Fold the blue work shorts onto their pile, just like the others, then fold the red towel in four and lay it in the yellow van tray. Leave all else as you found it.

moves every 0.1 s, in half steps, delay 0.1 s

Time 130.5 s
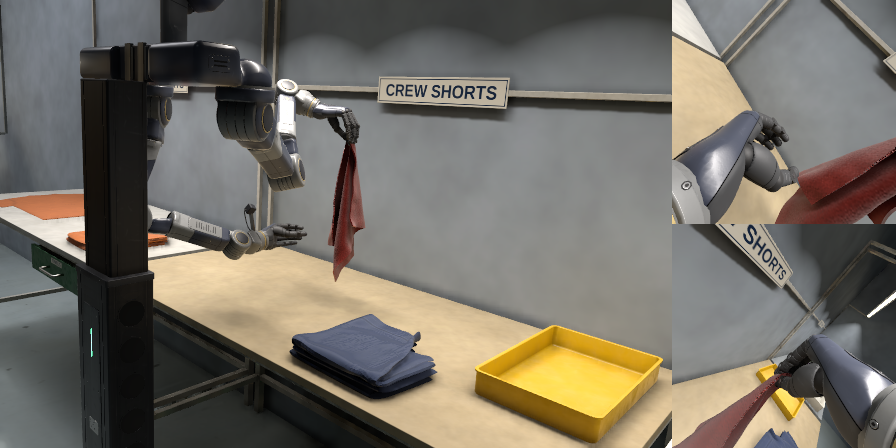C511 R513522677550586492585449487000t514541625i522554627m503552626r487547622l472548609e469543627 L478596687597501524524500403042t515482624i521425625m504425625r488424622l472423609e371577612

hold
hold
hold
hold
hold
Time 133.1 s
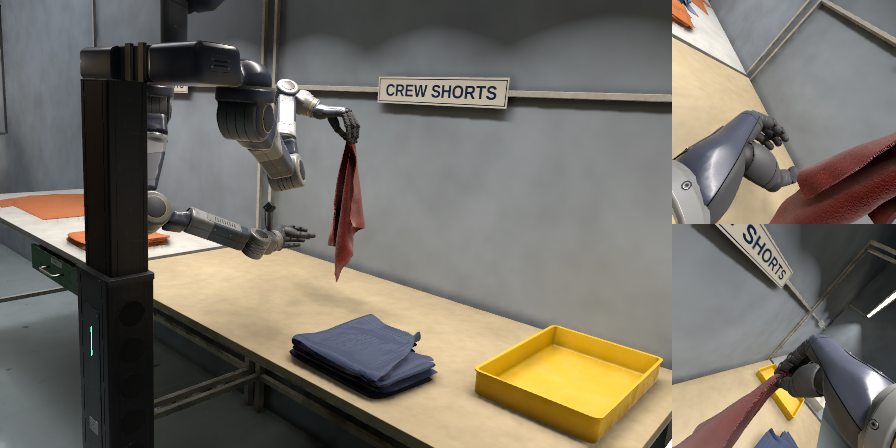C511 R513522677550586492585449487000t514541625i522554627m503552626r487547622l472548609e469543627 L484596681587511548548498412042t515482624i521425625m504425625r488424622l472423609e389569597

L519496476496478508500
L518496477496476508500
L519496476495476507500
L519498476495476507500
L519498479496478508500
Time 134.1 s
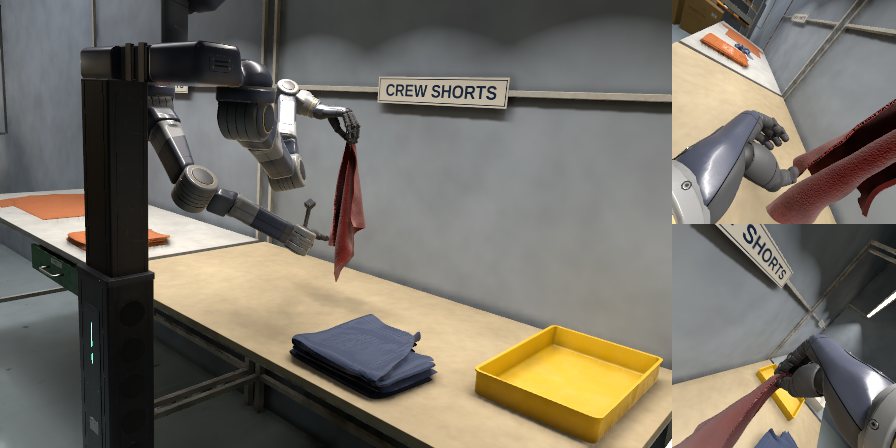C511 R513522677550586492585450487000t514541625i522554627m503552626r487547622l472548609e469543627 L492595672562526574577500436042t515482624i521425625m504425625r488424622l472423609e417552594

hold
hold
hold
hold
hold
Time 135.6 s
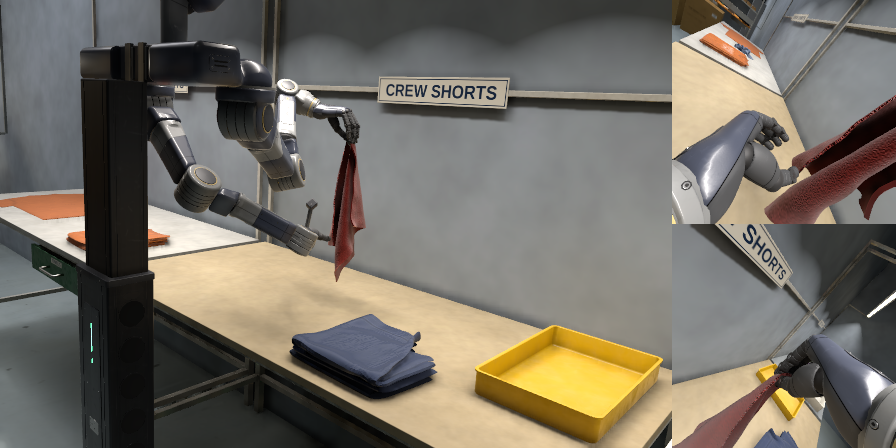C511 R513522677550586492585449487000t514541625i522554627m503552626r487547622l472548609e469543627 L494596673562527574577500436042t515482624i521425625m504425625r488424622l472423609e418552596

L516502516498504501500
L516502516
R496498498 L514502517498504501500
L514502517498504501500
L511500517498504501500
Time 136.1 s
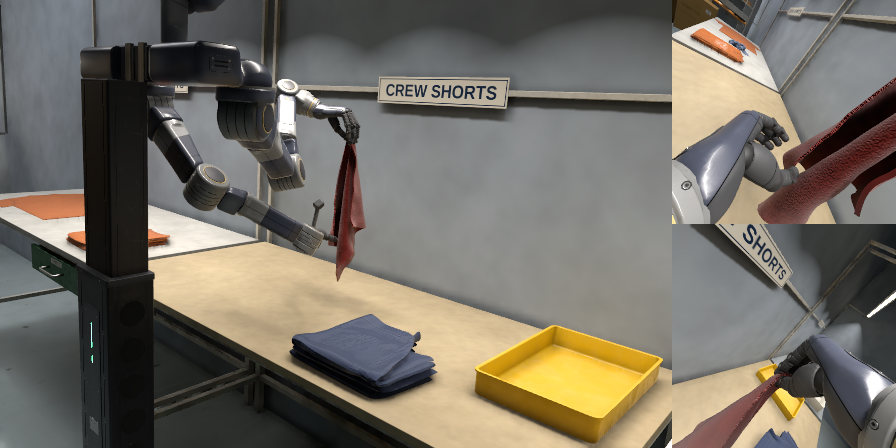C511 R513522677550586492585449487000t514541625i522554627m503552626r487547622l472548609e469543627 L499597678564528572575500434042t515482624i521425625m504425625r488424622l472423609e422552600

L507498515497506503500
L502498512
L499498506498502501500
hold
hold
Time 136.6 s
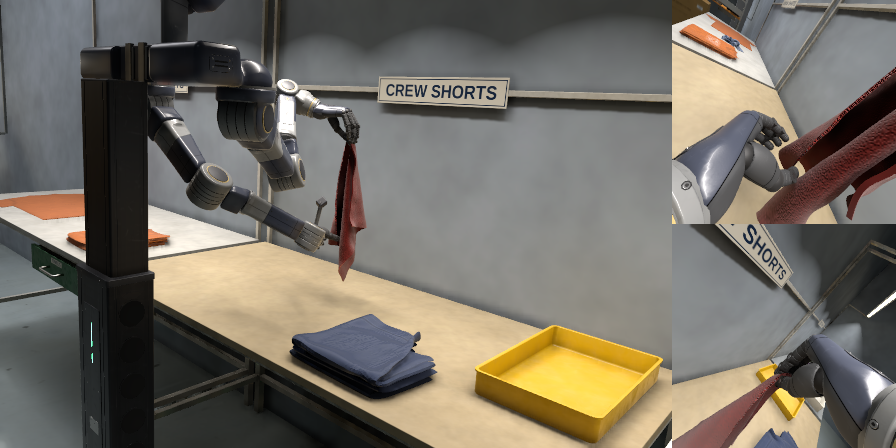C511 R513522677550586492585449487000t514541625i522554627m503552626r487547622l472548609e469543627 L501597682565531569573500431042t515482624i521425625m504425625r488424622l472423609e424551601

hold
hold
hold
L496500501
hold
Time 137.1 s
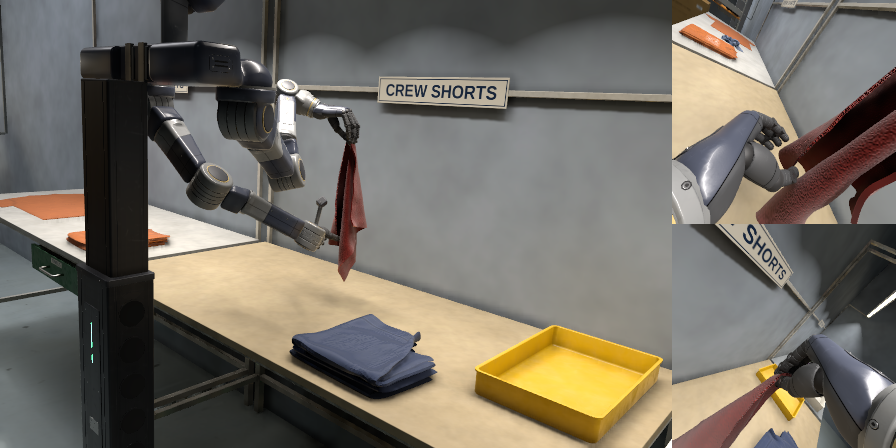C511 R513522677550586492585449487000t514541625i522554627m503552626r487547622l472548609e469543627 L501597682565531569573500431042t515482624i521425625m504425625r488424622l472423609e424551601

hold
hold
hold
hold
hold
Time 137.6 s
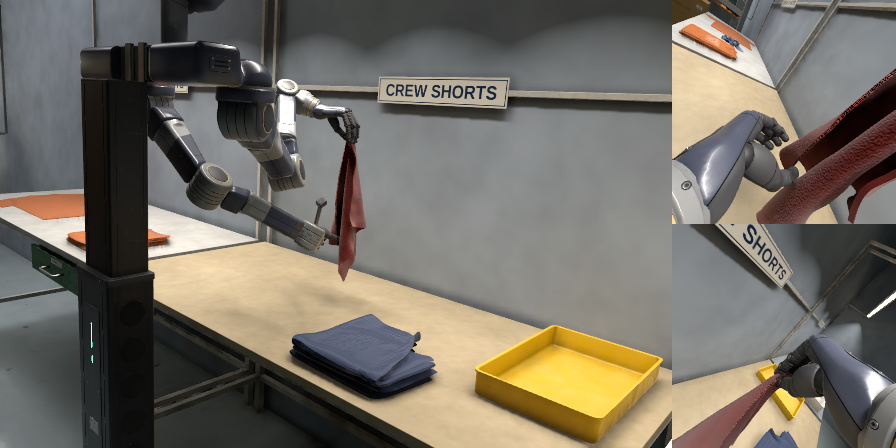C511 R513522677550586492585449487000t514541625i522554627m503552626r487547622l472548609e469543627 L501598682565531569573500431042t515482624i521425625m504425625r488424622l472423609e424552601

hold
hold
hold
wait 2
Lt500499500i500501500m500501500r500502500l500502500
Lt500496500i500504500m500505500r500505500l500505500
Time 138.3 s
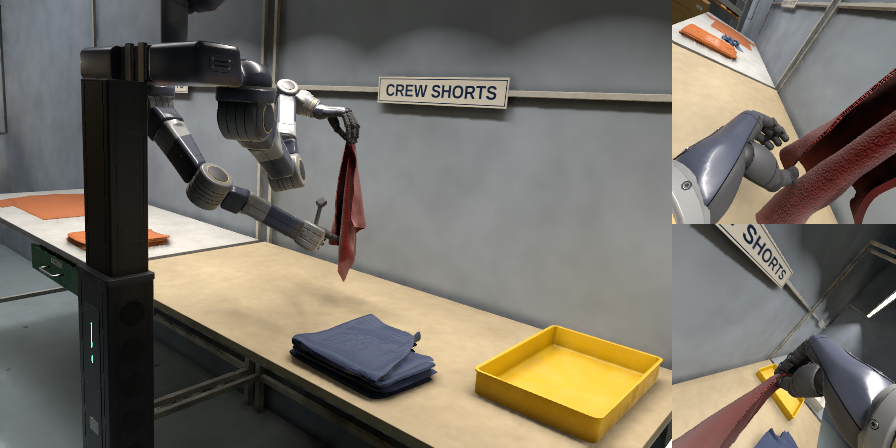C511 R513522677550586492585449487000t514541625i522554627m503552626r487547622l472548609e469543627 L501598682565531569573500431042t515482624i521425625m504425625r488424622l472423609e424552601

Lr500505500
Lt500496500i500504500m500505500r500505500l500505500
Lt500497500i500504500m500504500r500504500
Lt500497500
Lt500497500
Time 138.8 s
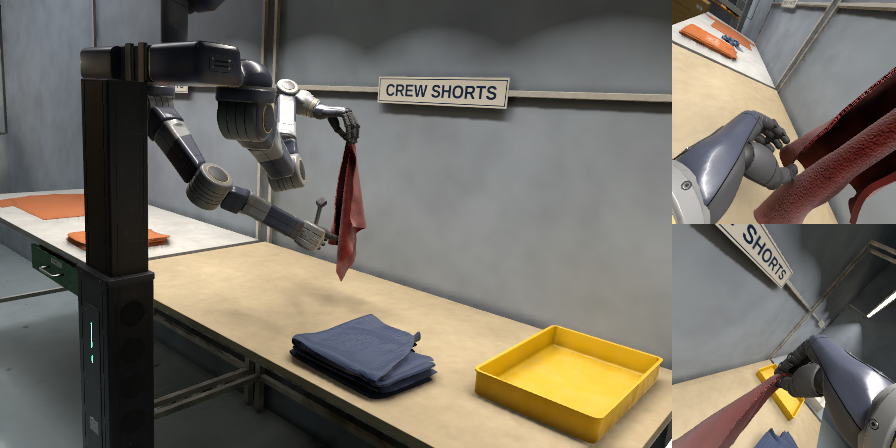C511 R513522677550586492585449487000t514541625i522554627m503552626r487547622l472548609e469543627 L501598682565531569573500431032t515477624i521430625m504431625r488431622l472429609e424552601

Lt500493499i500504500m500502500r500505500l501505500
Lt502481495i500510497m500506498l501506500
Lt502475492i499513496m500508498r500505500l500506500
Lt499505502i500497501m500498501r500497500l500497500
hold
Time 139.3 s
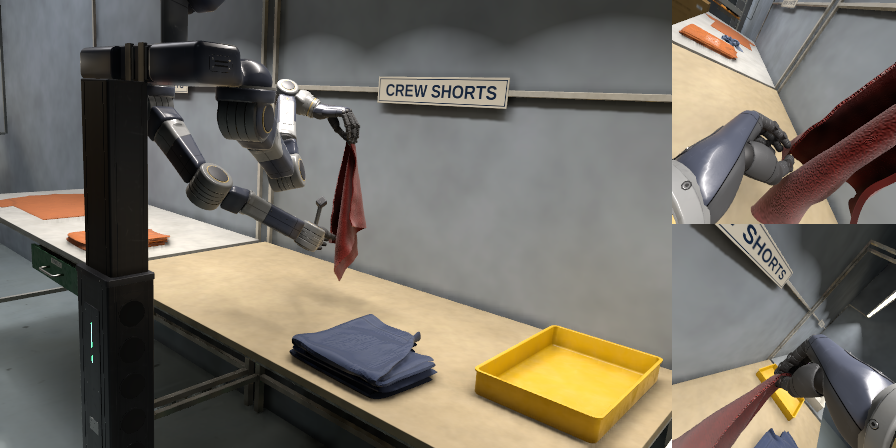C511 R513522677550586492585449487000t514541625i522554627m503552626r487547622l472548609e469543627 L501598682565531569573500431005t517460620i521441623m504437624r488437622l473435609e424552601

Lt499518505i501491503
Lt500507501i500497500m500498500r500498500
Li500499500
hold
hold
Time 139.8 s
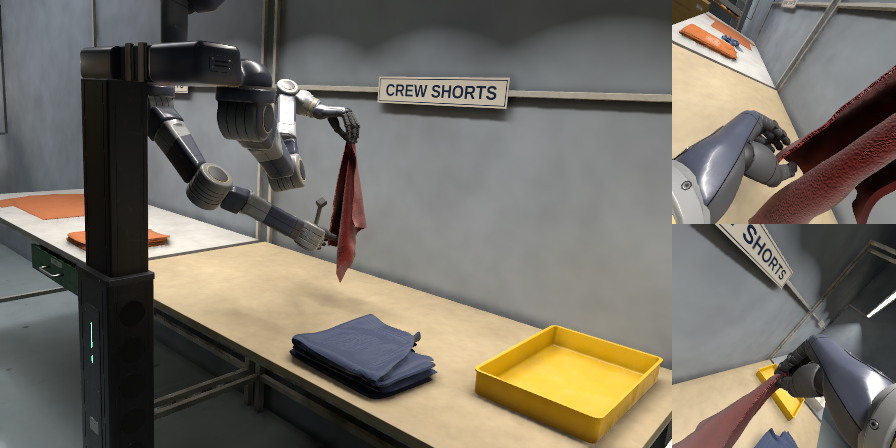C511 R513522677550586492585449487000t514541625i522554627m503552626r487547622l472548609e469543627 L501598682565531569573500431027t515474625i521433625m504432625r488432622l473430609e424552601

hold
hold
hold
hold
hold
